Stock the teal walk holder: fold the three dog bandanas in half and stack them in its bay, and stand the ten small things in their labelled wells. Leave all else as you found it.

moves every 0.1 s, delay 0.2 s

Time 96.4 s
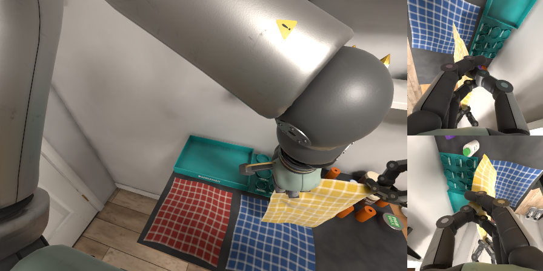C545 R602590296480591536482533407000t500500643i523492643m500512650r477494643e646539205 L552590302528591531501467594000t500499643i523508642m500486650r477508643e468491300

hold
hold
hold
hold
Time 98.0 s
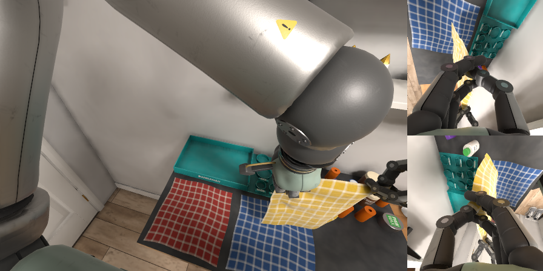C545 R602590296480591536482533407000t500500643i523492643m500512650r477494643e646539205 L552590302528591531501467594000t500499643i523508642m500486650r477508643e468491300

R494499501 L494499501
R489499502501501500500 L489499502501501500500
R484499504501502499500 L483499504
R479498505502502499500 L479498506502501499500
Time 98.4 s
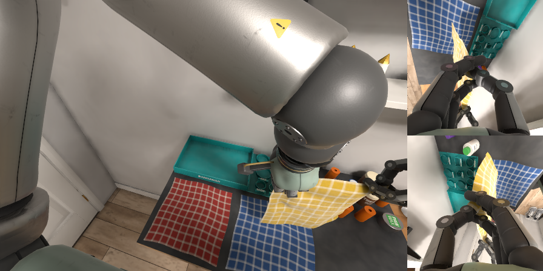C545 R601590297480591537482533407000t500500643i523492643m500512650r477494643e646538205 L551590302528591531501467594000t500499643i523508642m500486650r477508643e467491300

R475498507502502499500 L475498508502501499500
R473499508502502500500 L473499509502501500500
R473499509503502500500 L473499510503501500500e476499502
R474499508503503500500 L474499511503501500500e475500502
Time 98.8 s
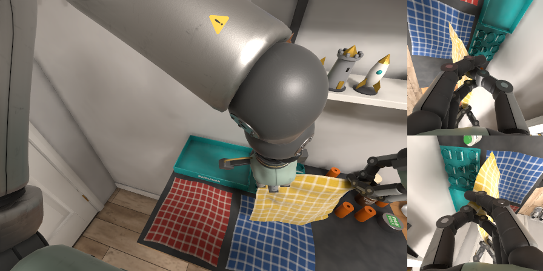C545 R592589300482590540479536409000t500500643i523492643m500512650r477494643e645534210 L542589306529590533502464593000t500499643i523508642m500486650r477508643e459490302

R475499508502503499500 L475499511502502500500e473502503
R475498509502503499500 L475499511502502500500
R475498509503502500500e490482520 L475499511502501500500
R475499509503502500500e490483520 L476499512503501500500
